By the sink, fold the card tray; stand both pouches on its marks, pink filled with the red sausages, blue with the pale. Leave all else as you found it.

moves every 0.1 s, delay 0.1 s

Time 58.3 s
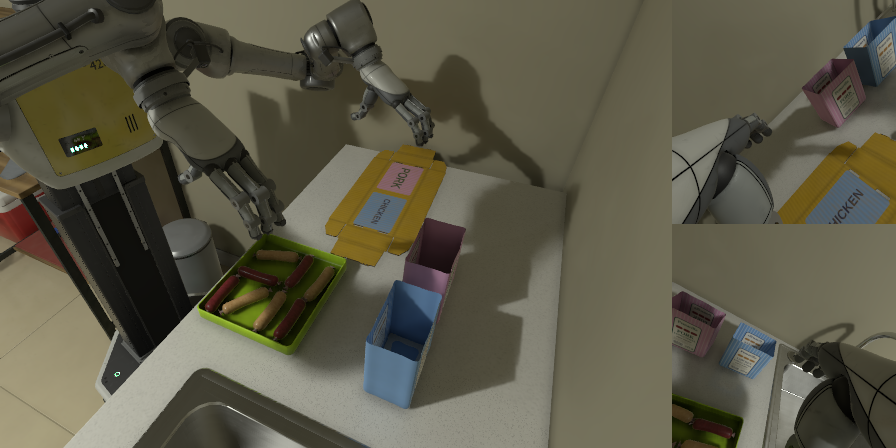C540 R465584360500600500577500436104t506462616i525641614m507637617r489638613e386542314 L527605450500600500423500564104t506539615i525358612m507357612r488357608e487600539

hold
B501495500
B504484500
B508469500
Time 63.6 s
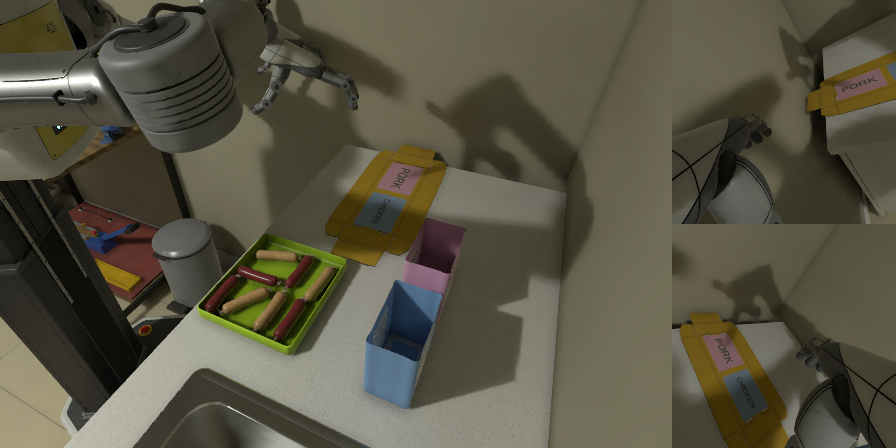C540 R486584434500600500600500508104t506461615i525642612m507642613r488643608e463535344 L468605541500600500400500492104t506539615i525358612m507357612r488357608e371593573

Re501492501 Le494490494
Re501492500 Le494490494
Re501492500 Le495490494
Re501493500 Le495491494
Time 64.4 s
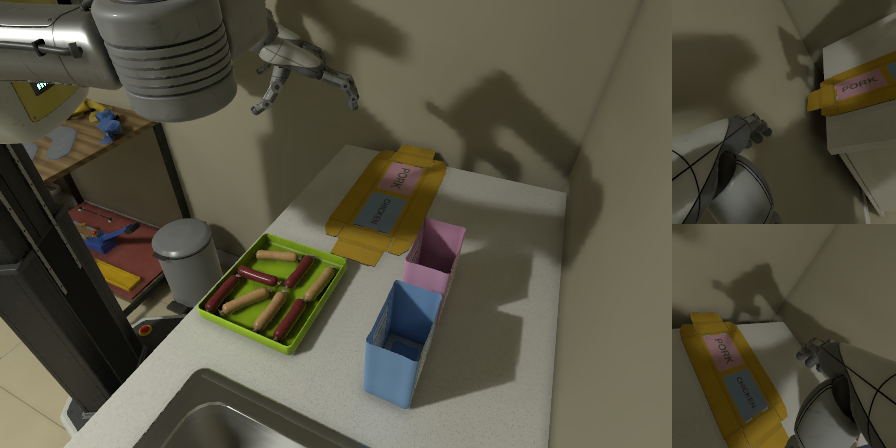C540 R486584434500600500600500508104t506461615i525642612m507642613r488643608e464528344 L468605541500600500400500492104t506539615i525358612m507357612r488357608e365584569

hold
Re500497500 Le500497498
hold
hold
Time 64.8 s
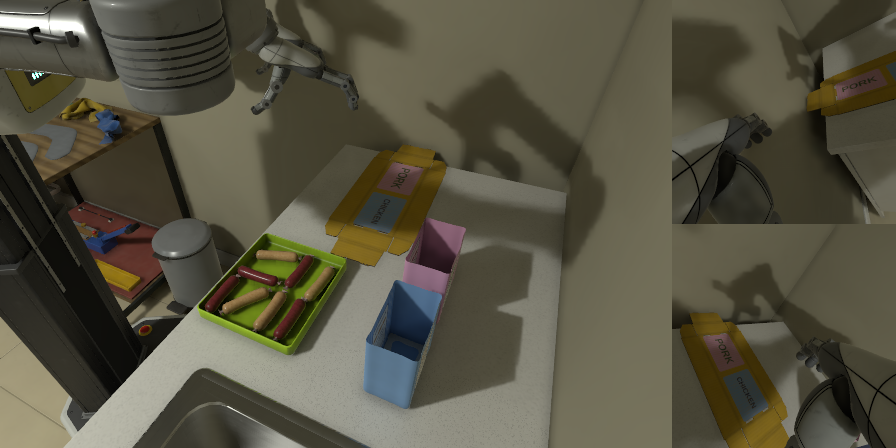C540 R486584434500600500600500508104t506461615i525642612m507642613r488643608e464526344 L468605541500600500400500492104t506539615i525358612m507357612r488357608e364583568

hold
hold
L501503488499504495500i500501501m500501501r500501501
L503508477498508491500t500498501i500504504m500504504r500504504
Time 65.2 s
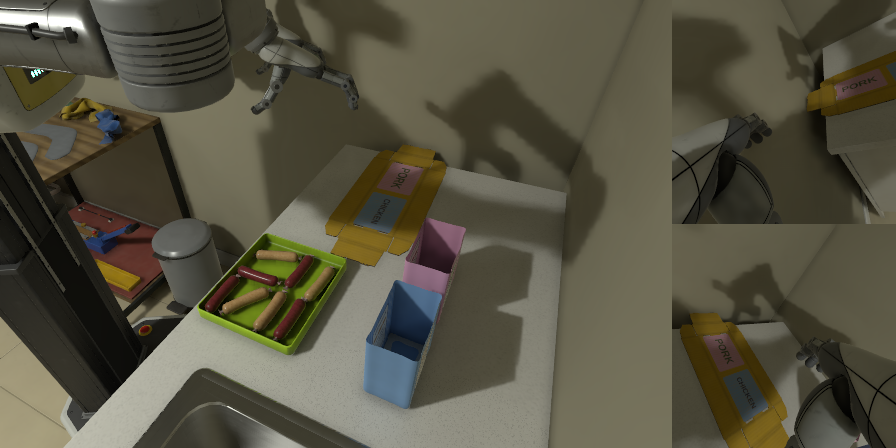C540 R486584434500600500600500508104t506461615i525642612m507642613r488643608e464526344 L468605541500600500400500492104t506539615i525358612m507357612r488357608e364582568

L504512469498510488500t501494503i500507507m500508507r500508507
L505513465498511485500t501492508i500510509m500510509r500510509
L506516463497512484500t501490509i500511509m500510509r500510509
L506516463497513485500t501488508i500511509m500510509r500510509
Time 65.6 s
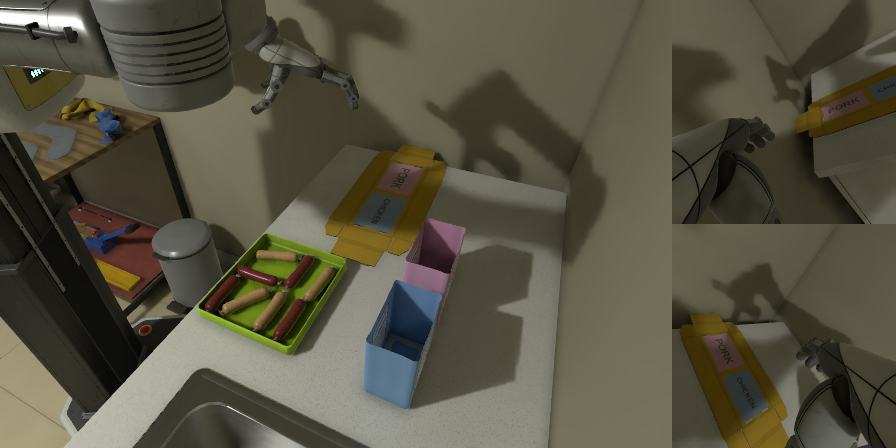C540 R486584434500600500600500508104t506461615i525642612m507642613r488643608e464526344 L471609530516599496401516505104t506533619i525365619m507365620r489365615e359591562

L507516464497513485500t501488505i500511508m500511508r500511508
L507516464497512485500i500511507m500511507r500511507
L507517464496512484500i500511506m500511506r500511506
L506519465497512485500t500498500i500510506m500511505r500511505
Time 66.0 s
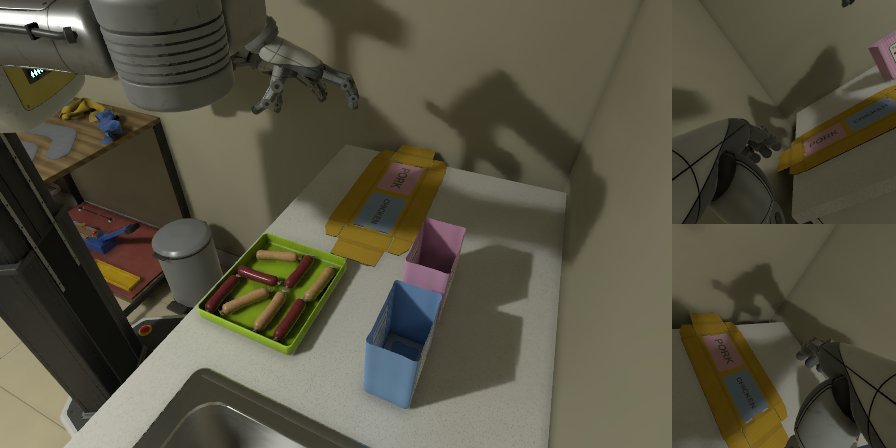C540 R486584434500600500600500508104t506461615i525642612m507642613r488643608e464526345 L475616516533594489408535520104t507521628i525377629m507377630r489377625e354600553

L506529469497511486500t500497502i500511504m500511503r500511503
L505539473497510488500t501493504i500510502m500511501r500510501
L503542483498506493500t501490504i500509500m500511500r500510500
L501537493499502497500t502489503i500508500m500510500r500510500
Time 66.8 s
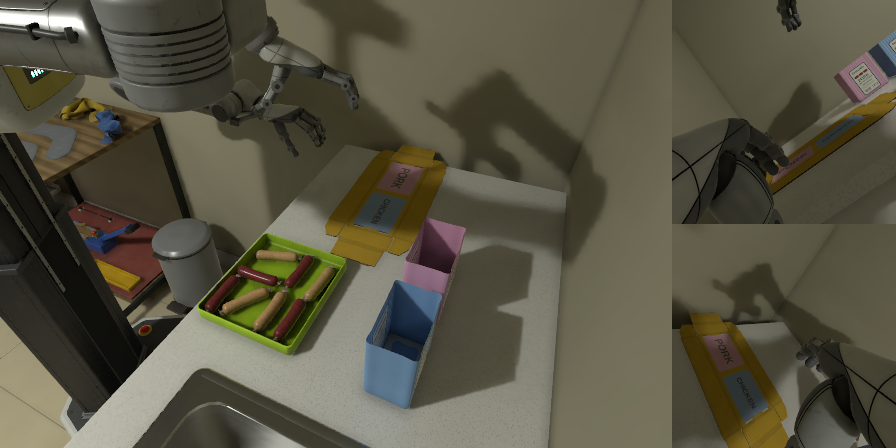C540 R486584434500600500600500508104t506461615i525642612m507642613r488643608e464526345 L479639499552582475426558534080t510501634i525404636m506405635r489405631e351608543

Li500504500m500503500
Lt501495500r500501500
L499498499t500499500i500500499
Lt500492500i500504500m500502500
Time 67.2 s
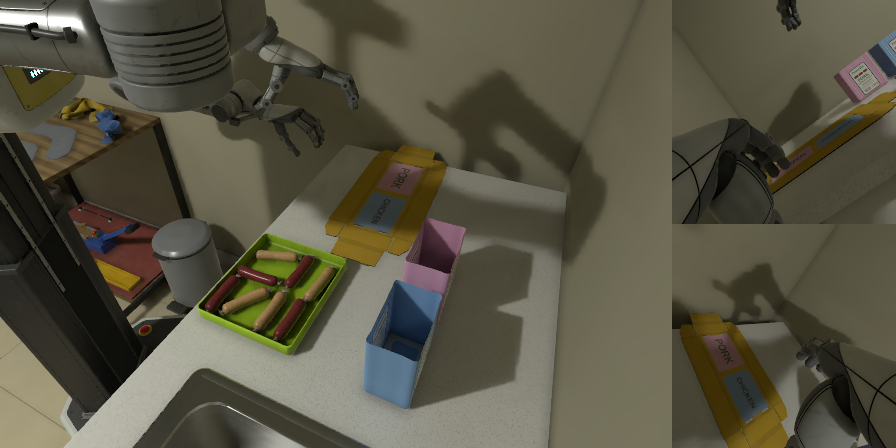C540 R486584434500600500600500508104t506461615i525642612m507642613r488643608e464526345 L479639499552582475426557534068t511493634i525408636m506409635r489408631e351608543

L499498499t500498500i500501500m501500500
Lt500498500m500499500
Lm500499500
Li500499500
R498499499
R496501501502501502500
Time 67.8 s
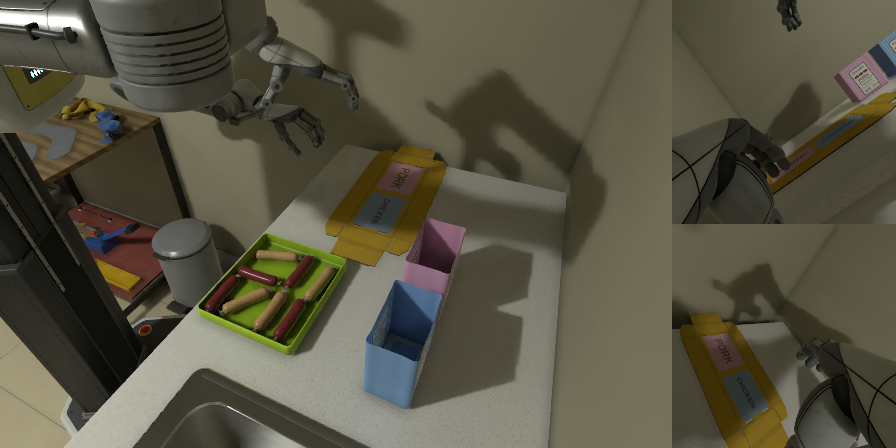C540 R486584434500600500600500508104t506461615i525642612m507642613r488643608e464526345 L479638499552582475426557534064t512489634i525410635m507409635r489408631e351608543

R492506505504502506500
R488510509507503510500
R483513514510505514500e500515501
R478515518514507518500e498520501
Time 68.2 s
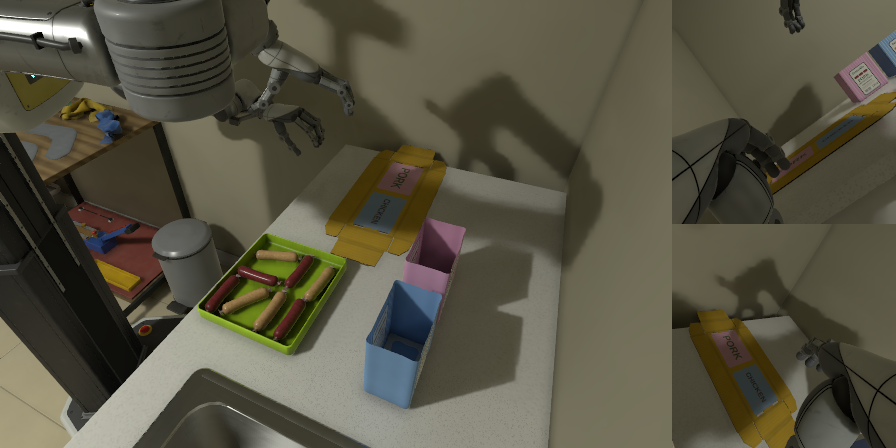C540 R483586437492600505600508506104t506461615i525642612m507642613r488643608e464529345 L479638499552582475426557534064t512489634i525409635m507409635r489408631e351608543

R473515524517510523500e498525503
R470513529519513527500e497530503
R470509532521516531500e495537503
R472501536524519536500e492540502
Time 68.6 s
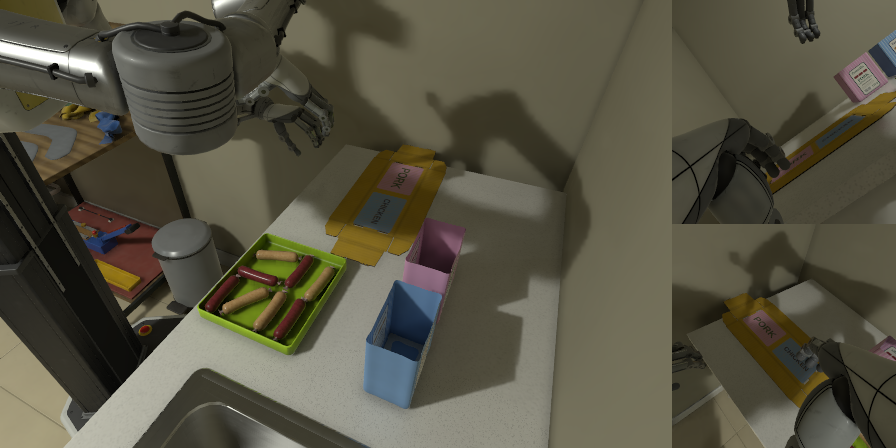C540 R471592448464588529592539497104t506461615i525642612m507642612r488643608e463539346 L479638499552582475426557534064t512489634i525409635m507409635r489408631e351608543

R476496539525523541500e489545502
R485488539526528545500e486548503
R498481537527532550500e482552503
R514479532526535554500e478554503
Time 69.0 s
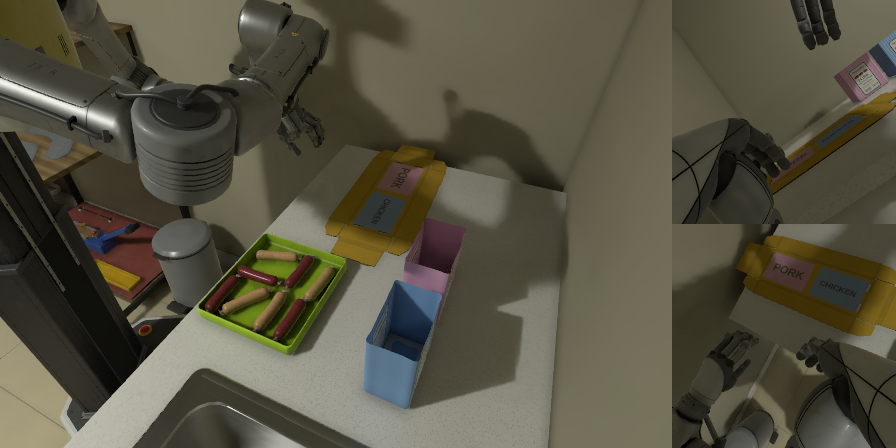C540 R461589466441542569553584494104t506461615i525642612m507642612r488643608e459556348 L479638499552582475426557534064t512489634i525409635m507409635r489408631e351607543

R534480523526538559500e473555504
R556486512526542564500e468556506
R579498502527546567500e466555511
R594509496526548561500e470547519
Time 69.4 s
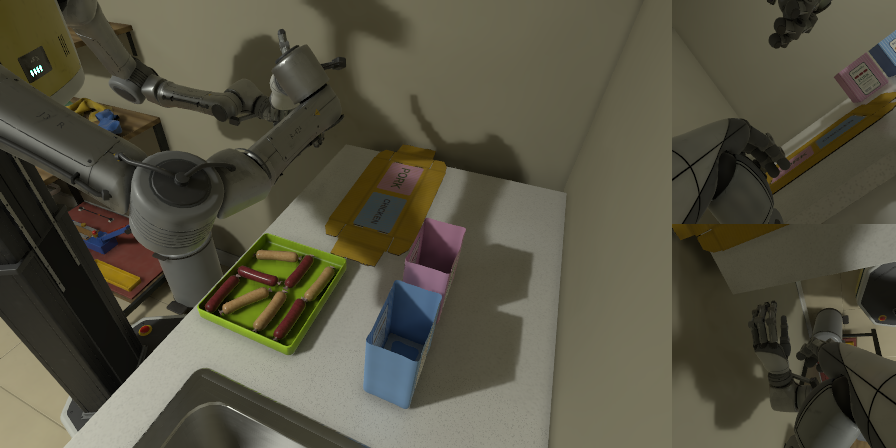C540 R476578478483475595474594520104t506461615i525642612m507642612r488643608e449577349 L479638499552582475426557534064t512489634i525409635m507409635r489408631e351607543

R596515496522548549500e479533528
R587516498516545537500e489520534
R575520496512543530500e495512536
R565528491509542528500
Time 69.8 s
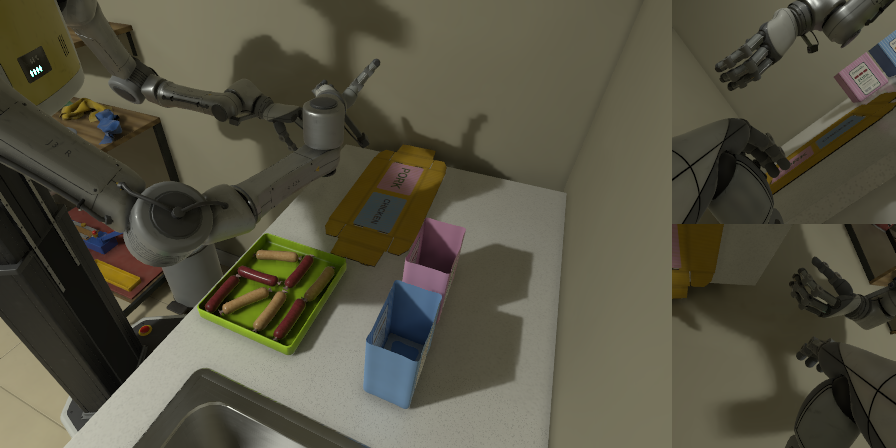C540 R518583477565466568450548572104t506461615i525642612m507642612r488643608e441591360 L479638499552582476426557534064t512489634i525409635m507409635r489408631e351607543

R553537485506541529500
R540544480505540529500e496502537
R527550477503538529500e495502538
R512555476502537530500e494500538
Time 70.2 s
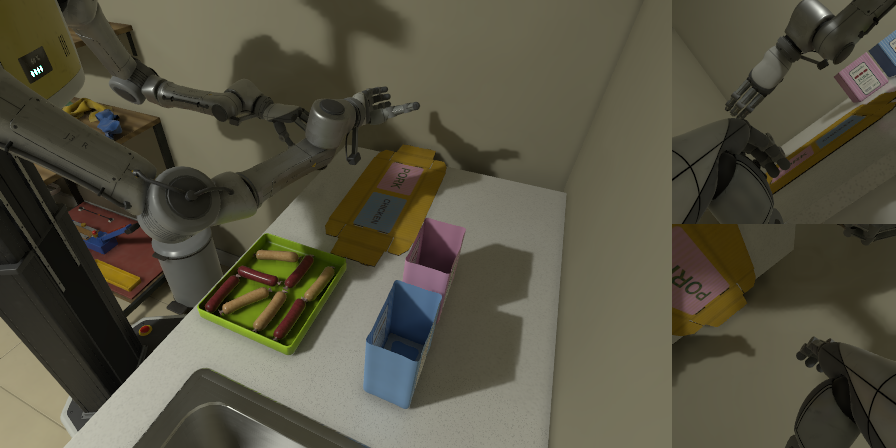C540 R543599470599496516485525596104t506461615i525642612m507642612r488643608e439594375 L479638499552582476426557534064t512489634i525409635m507409635r489408631e351607543

R499558473501536531500e495498535
R491558467501535533500e498495531
R490553461504529535500e503492519
R496539461510521532500e509489505
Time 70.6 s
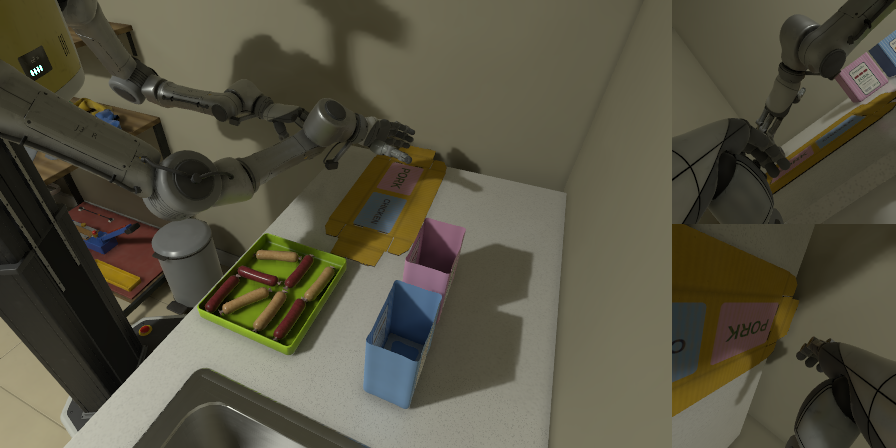C540 R545626456586539467524525594104t506461615i525642612m507642612r488643608e436594388 L479638499552582475426557534064t512489634i525409635m507409635r489408631e351607543

R502525465514514526500e513488495
R505514471516509521500e513488491
R505507478516507517500e512488490
R504503484516506514500e512489490
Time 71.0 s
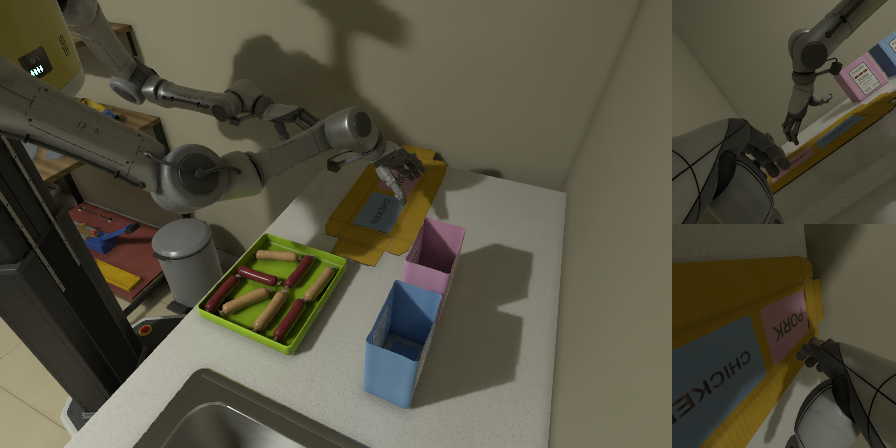C540 R544640442555574461535522591104t506461615i525642612m507642612r489643608e440591386 L480638499552582476426557534064t512489634i525409635m507409635r489408631e351607543

R502499488515504512500
R501497491514503511500
R501496493512503509500
R501495495510503507500
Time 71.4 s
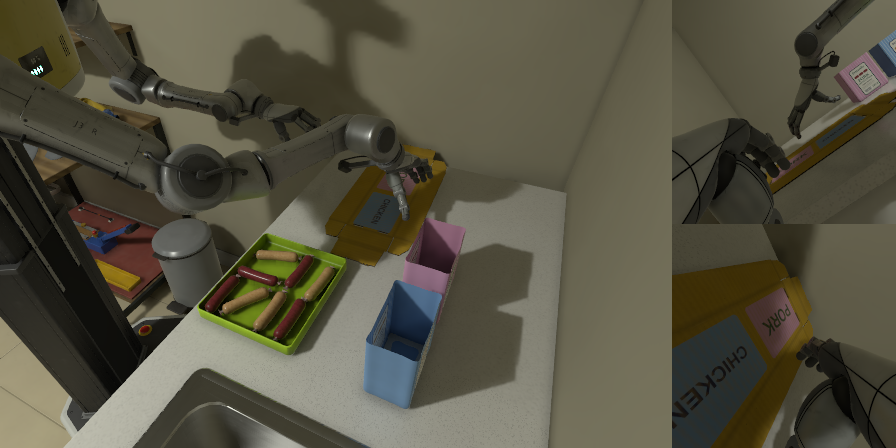C540 R545642437538589476538509592104t506461615i525642612m507642612r489643608e444588382 L479638499552582475426557534064t512489634i525409635m507409635r489408631e351607543

R500495496508502505500
R499495497506501504500e506493496
R499496498504501503500
hold
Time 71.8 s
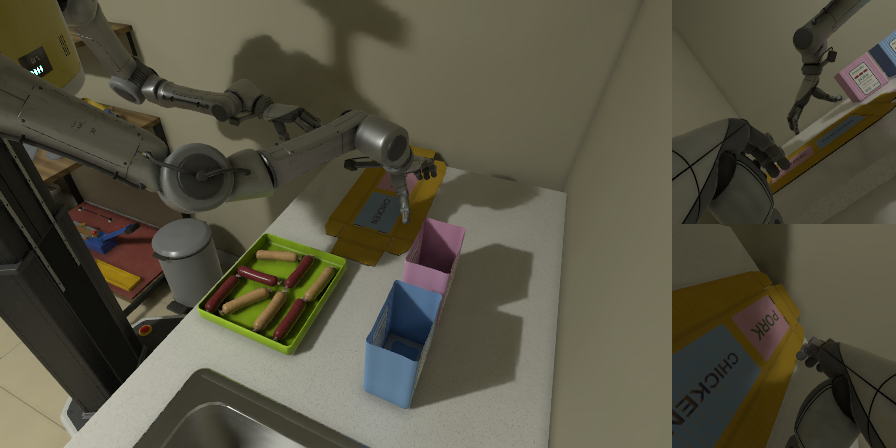C540 R545641436529595486541501591104t506461615i525642612m507642612r489643608e445586379 L479638499552582475426557534064t512489634i525409635m507409635r489408631e351607543

hold
hold
hold
R498498498
hold
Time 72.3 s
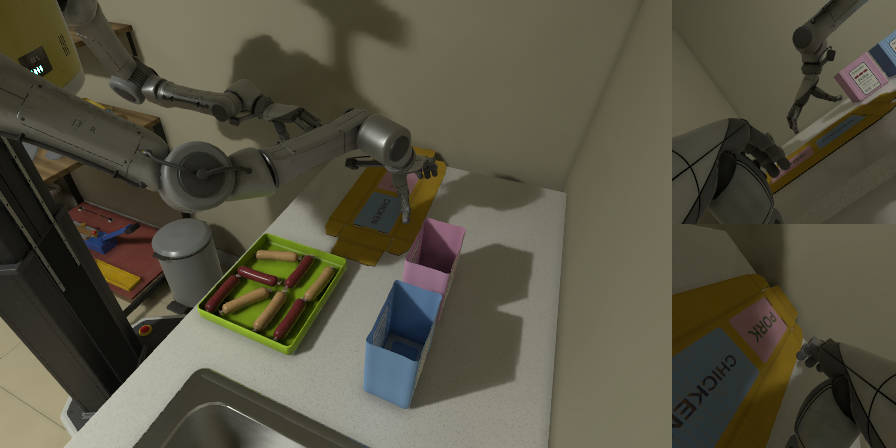C540 R546640436528595487541500591104t506461615i525642612m507642612r489643608e446585379 L479638499552582475426557534064t512489634i525409635m507409635r489408631e351607543

R498498498
hold
hold
R498501498r500500501
R496511499t500502501i500496504m500496504r500496504
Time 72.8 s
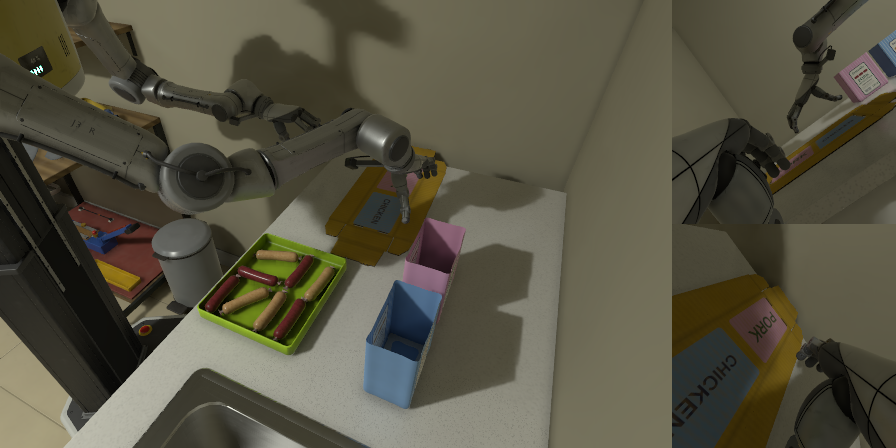C540 R545640436528595487541500591104t506461615i525642612m507642612r489643608e446586379 L479638499552582475426557534064t512489634i525409635m507409635r489408631e351607543

R495522499t501506504i500493507m500493507r500493507
R495525499t501508507i500490509m500490509r500490509
R496521499501499499500t501511509i500490509m500490509r500489509
R496516499t501512508i500489509m500489509r500489509
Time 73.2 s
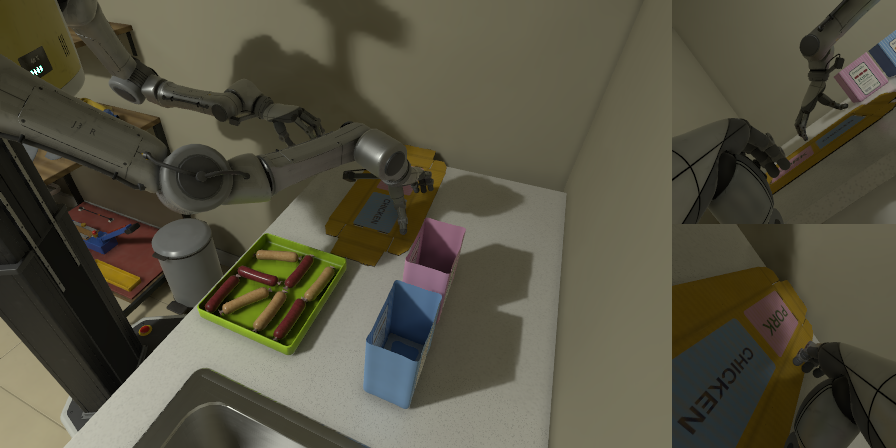C540 R544649436528595487541500591104t506468620i525633620m507634621r489634617e445587380 L479638499552582475426557534064t512489634i525409635m507409635r489408631e351607543

R495511499500500500500t501510506m500495504r500495504
R486508502501501504500t499506504i501495502m500499500r500496503
R476507506502501508500t498521508i501486505m501493500r500497502
R469506509503501510500t499538510i501478507m501489502
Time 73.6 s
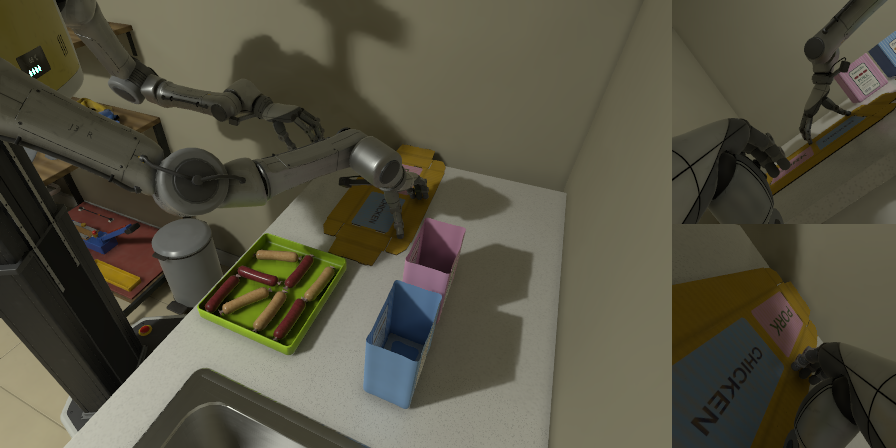C540 R541651437527596490541498591104t507474626i522629624m506628626r489626623e443588380 L479638499552582475426557534064t512489634i525409635m507409635r489408631e351607543

R466506511504501511500t499542509i501478507m501489502
R464508512505501512500t499539508i502480506m500493502
R463510512506501512500t499535505i502484505m500496502r500499501
R463511512507502511500t498525503i502490503m500500501e488513489
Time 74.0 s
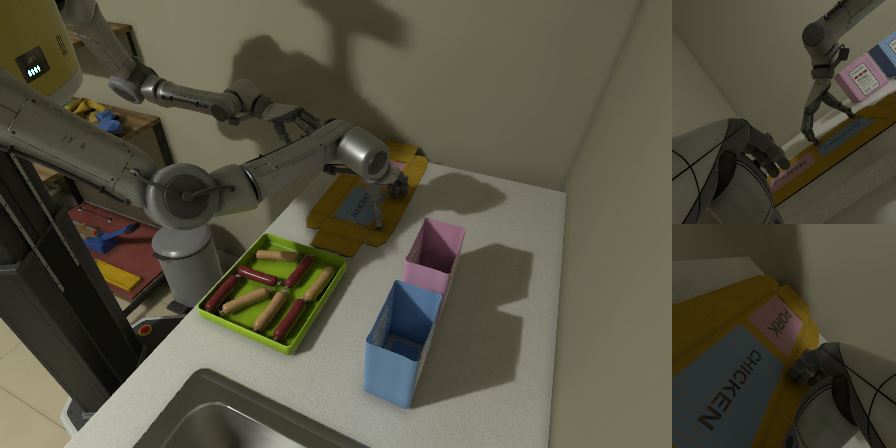C540 R530649441515599493542500591104t509489632i521617628m506617628r489624625e439593378 L479638498552582475426557534064t512489634i525409635m507409635r489408631e351607543

R463512512508502511500t497516502i502495502m500502500r500499501e492510482 L500501500
R463512512508502511500t497509501i502500500m500504499e494507479 L499508499
R462512512508502512500t497502500i502504499m500505499e494507480 L498516499
R461512512509502512500t497496499i502508498m500505499e490510486 L497520500
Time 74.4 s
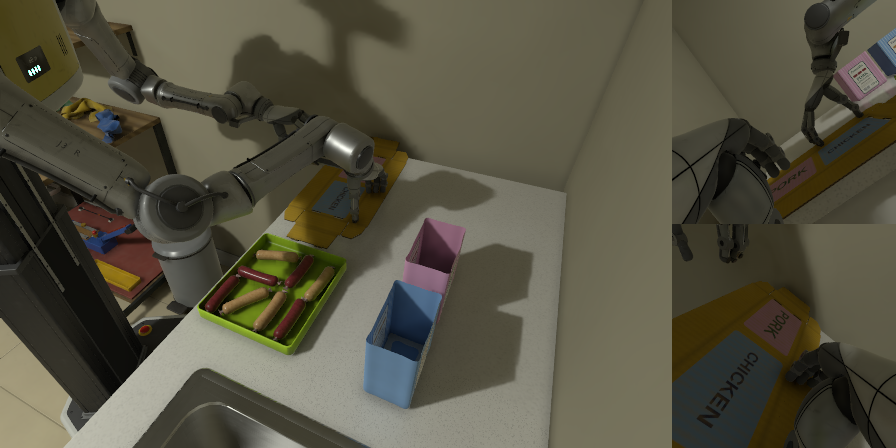C540 R514649448499600498543502590104t509492633i523612630m506618628r489623626e437595372 L479641499552582475426557534064t512489634i525409635m507409635r489408631e351607543

R463511511509502511500t498503499i502502502m500499503e488511488 L497521500501501500500
R466511510508502510500t499507500i501497503e490508488 L497520500
R471511508506502509500t499505500i500498502m501498503e492508491 L498517500
R480512504t499501500i500502500m501498502e492507496 L499510500
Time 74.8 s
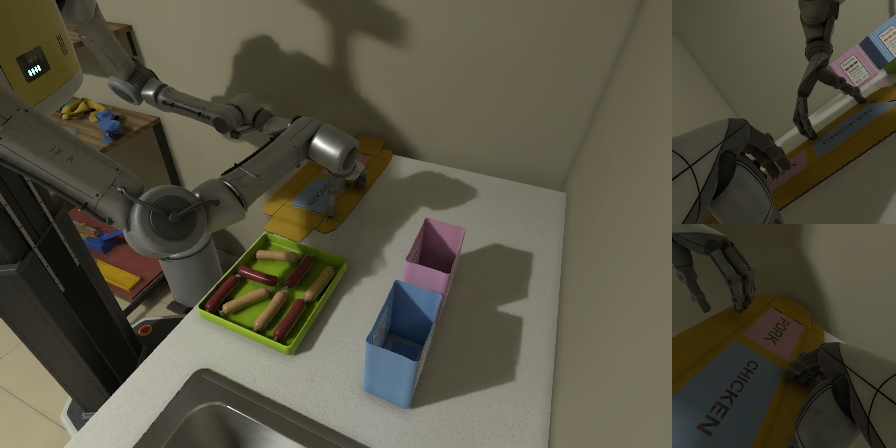C540 R501649453486599506544500590104t509489631i525615632m505622629r489623626e436597367 L478650499552582476426557536064t512489634i525409635m507409635r489408631e351608542

R489512501t499498499i500504498 L500503500
Rt499497499m501499501
Rt499497499i500503499
Rt499497499m502500502 L501499499
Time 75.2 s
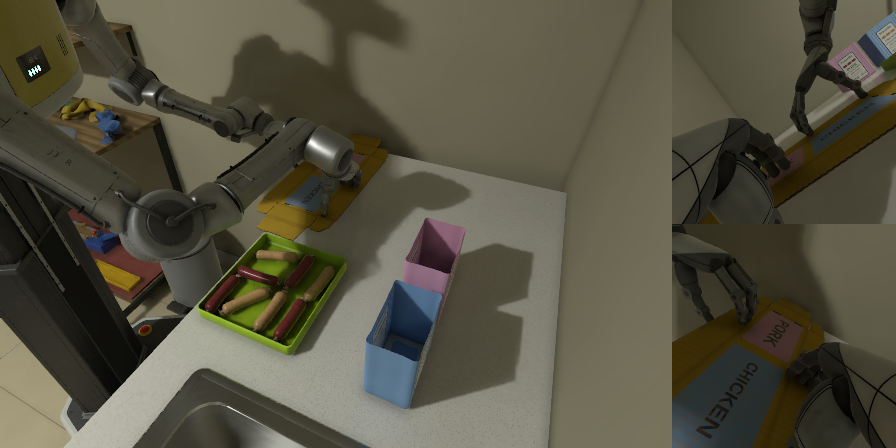C540 R499649454484598509545499589104t508486629i525619630m505621628r489623626e434598366 L478651499552582476426557536064t512489634i525409635m507409635r489408631e351608542

R494514498t499497499 L506499499
R494516497i500501500 L512500500500501500500
R494516497t499497499m502501501 L516500500500502500500
L516499501500502500500
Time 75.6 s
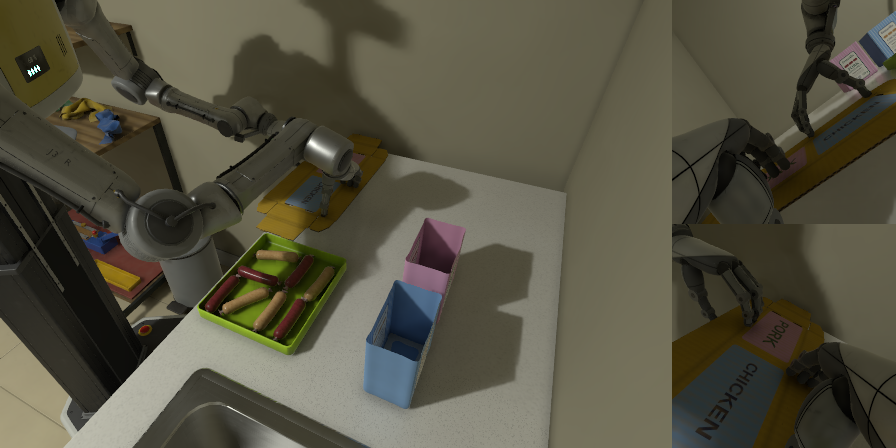C540 R499649454484598509545499589104t508485629i525621630m505621628r489623626e434598366 L481651499552582475427557536064t512489634i525409635m507409635r489408631e354608542

Ri500500499 L512495500
Rt499497499 L507491499500501500500
L503487499
Rt499500500i500499501m501501502 L501484499
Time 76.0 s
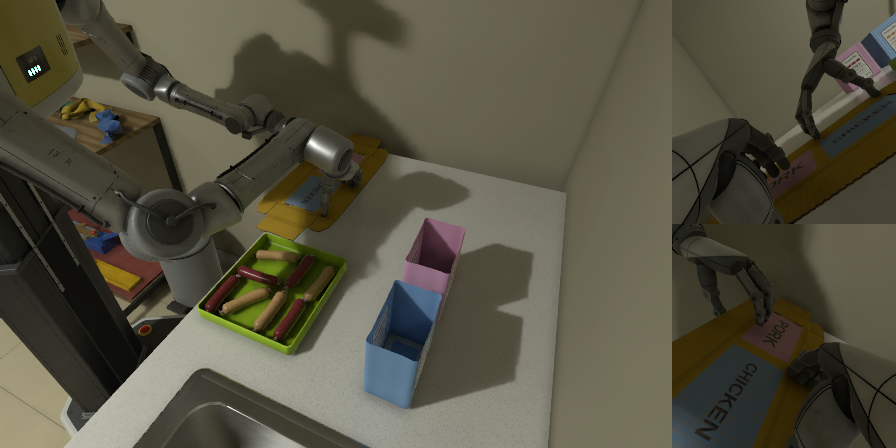C540 R499649454484598509546499589104t508485629i525621629m505620628r489623626e434598366 L485649499551582474427558537064t512489634i525409635m507409635r489408631e360606545

Rt499503501i500497501m501500502 L501483499
Rt499504501i500497501 L502482498
Rt499503501 L505476497
R494516497t499504502i500498502m501497504r500498501 L508469495
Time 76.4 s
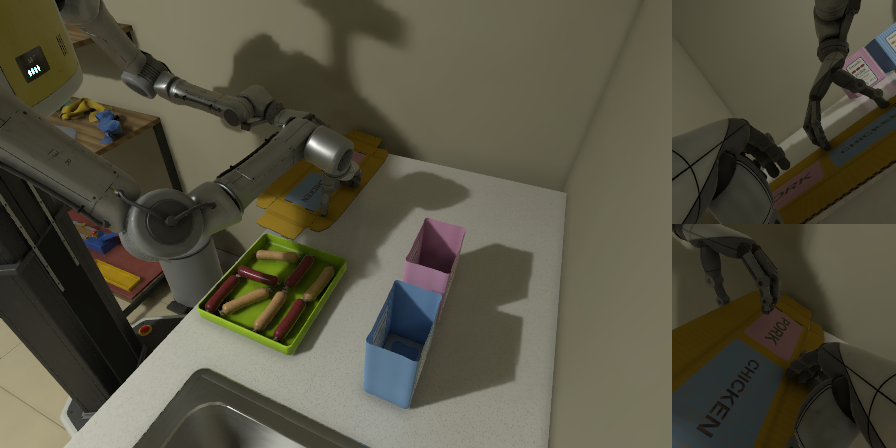C540 R499649454484598509545499589104t508485629i525618630m505621628r489623626e435598366 L486642499551582474427557537065t512491634i525409635m507409635r489408631e360605547

Rt499504502r500492504 L511465493
Rt499504502i500499501 L515464492t501496500
Rt499502501m501498503 L518466490
Rt499501500i500501499 L521468488t501494500
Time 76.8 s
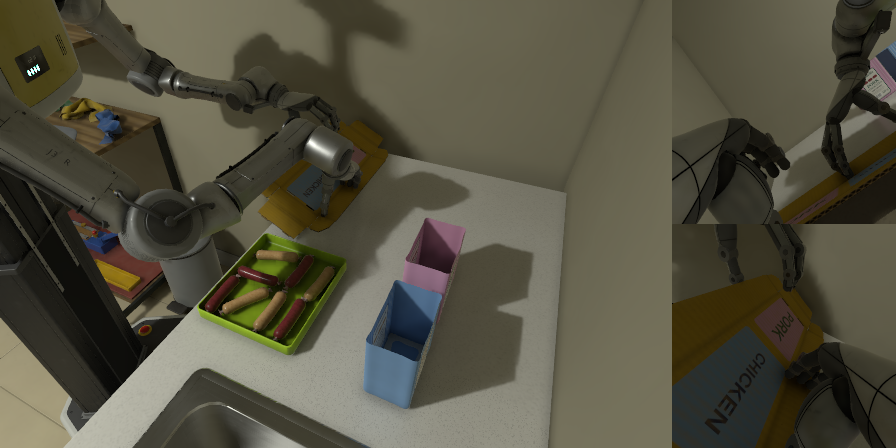C540 R499649454485598510546498589104t508485630i524617632m505620630r489620628e434598366 L491628497551582474427557537067t512493634i525409635m507409635r489408631e364604547

R494517497500499503500t499498499i501503498m501501500r500504497 L523470487
L525473486t501493501
Rt499497499 L523478487t501492501
Ri503501500m501502500 L518485490t501491501
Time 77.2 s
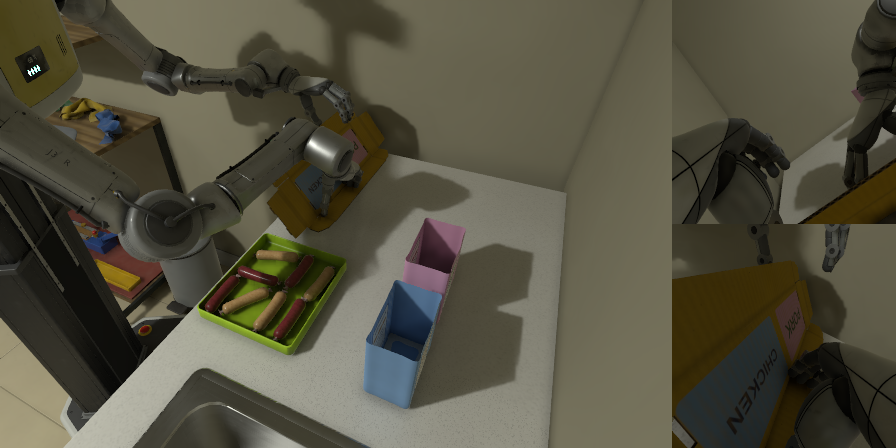C540 R499649454484598510546498589104t508485629i521621629m506620629r489622626e434598366 L500616492551582474427557537069t511494634i525409635m507409635r489408631e375603546

L502499498t502490500
L486512506t502490500
L476524512t502491500
Rt499497499 L474532513t501492500
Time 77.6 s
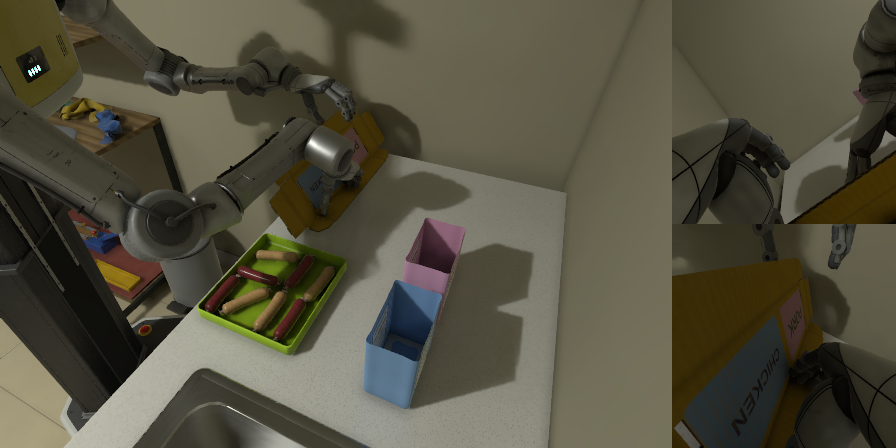C540 R499649454484598510546499589104t508485629i522622629m506620629r489623626e434598366 L499617493551582474427557538064t512489634i525409635m507409635r489408631e376603546

L475537512
R494515497 L477539511
R494507497t499496499i501501500m501503501r500501499 L475539512t500499499
R493497498500499502500t499494498i500502499m501504500r500502499 L473540513t500502500
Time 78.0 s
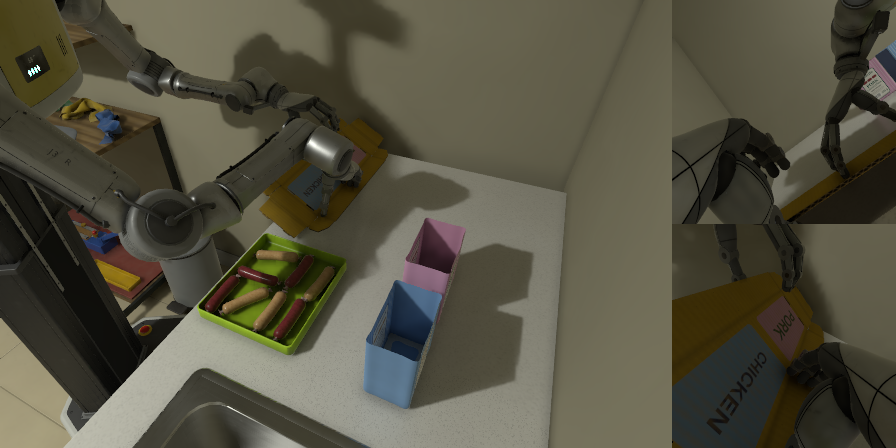C540 R499649454484598509546499589104t508485629i525622629m505621628r489623625e434598366 L489632498551582474427558537058t513483634i525409635m507409635r489408631e364604547

R487489503499500499500t499492497i500503498m501504499r500503498 L480543510t499506500
R481483511496500495500t500498499i500499500m501499501r500499501 L490543504
R473488519493500490500 L503530496t499504500
R469497524491500487500e490508510 L512515492
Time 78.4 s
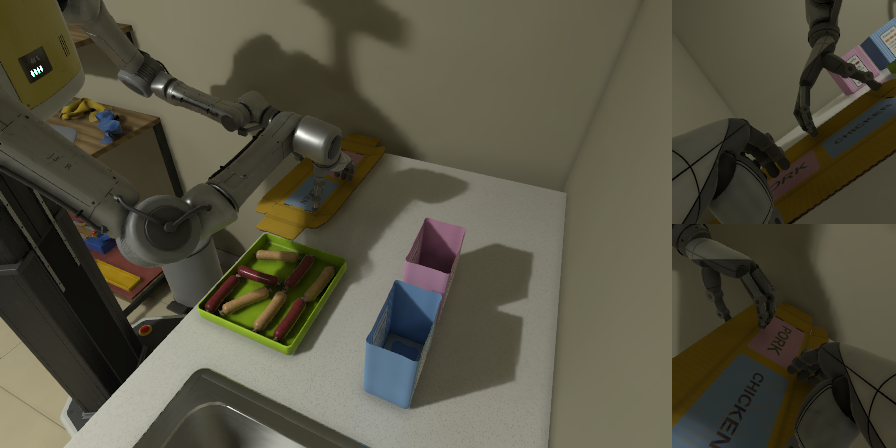C540 R493644457488599505546501589104t508479627i525623628m506624629r489624625e433600365 L482650501551582474427558537063t512488634i525409635m507409635r489408631e356604548

R473507520493500489500e495505506 L510505493
R483515511496500493500e496504504
R491518503
R495517500
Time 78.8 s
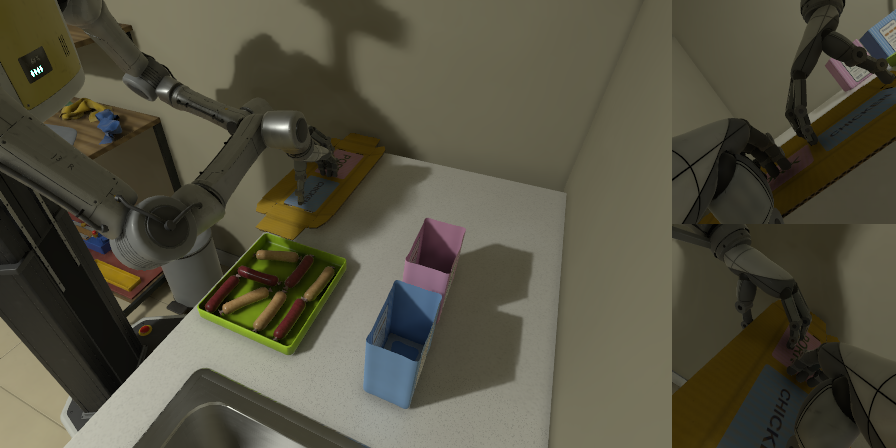C540 R485647464502600497546502589104t508480628i525622629m507622630r489623626e429603367 L486653499551582474427557537064t512489634i525409635m507409635r489408631e360606545

R498518497
R498521497
R499521497t500501501m501503500 L502501500
Rt500507502i500498501m501502500
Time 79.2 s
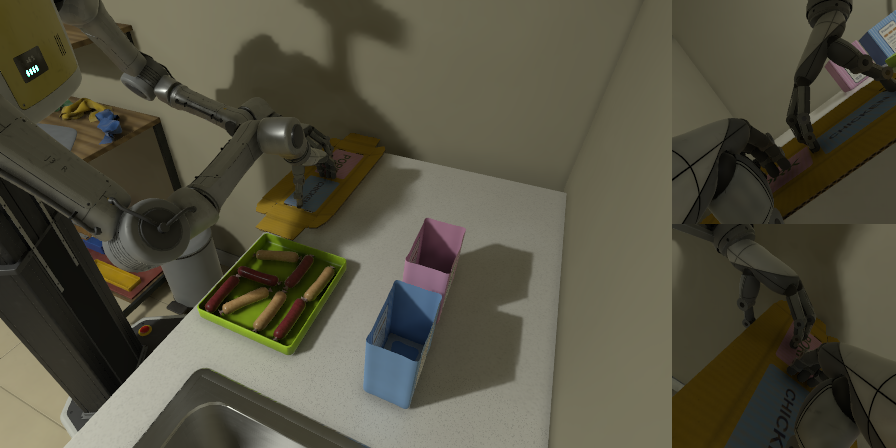C540 R484650465505600499546499589104t508479627i525622629m505622627r489623626e427604368 L485652499551582474427558538064t512489634i525409635m507409635r489408631e361606545

R498521496497500503500t500513504i500495502m501500501
Rt500520505i500491503m501498501
Rt500524506i500488504m501496502
Rt500523506m501497502
Rt500522506i500489504 L501501501
Rt500521506 L502501501
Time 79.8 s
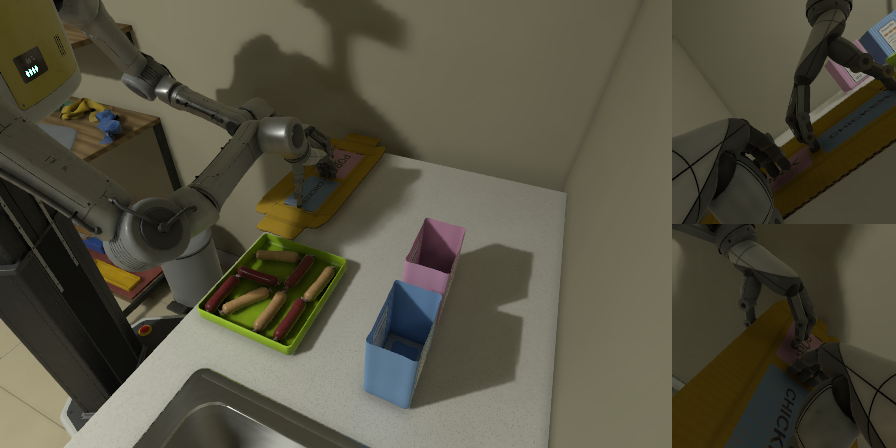C540 R484650464504600498546499589104t508480627i525623628m505622627r489623626e428604368 L486652499551582474427557538064t512489634i525409635m507409635r489408631e361606545

Rt500521506 L502501501
Rt500522506
Rt500523506i500488504
Rt500524506m501496502
Rt500524506 L501498501
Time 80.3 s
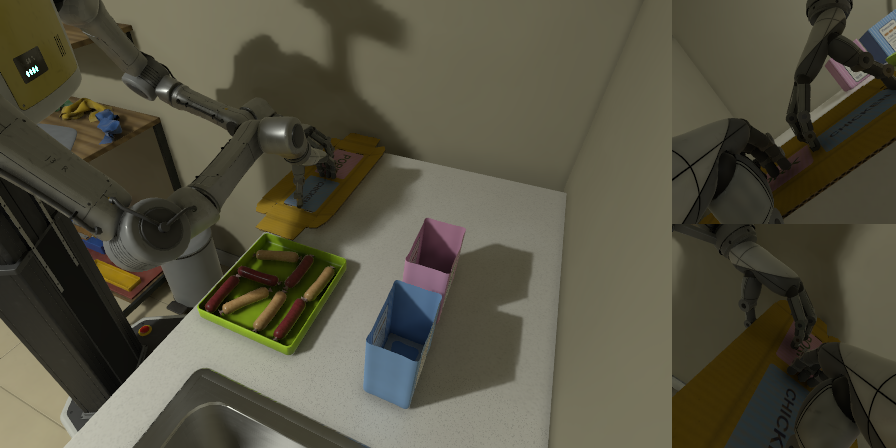C540 R484650464504600498546499589104t508480627i524623629m505622627r489623626e428604368 L486652499551582474427557538064t512489634i525409635m507409635r489408631e362606545

Rt500524506 L500493501
Rt500525506 L499489501
Rt500525506 L499488501
Rt500525506 L499487500500499500500
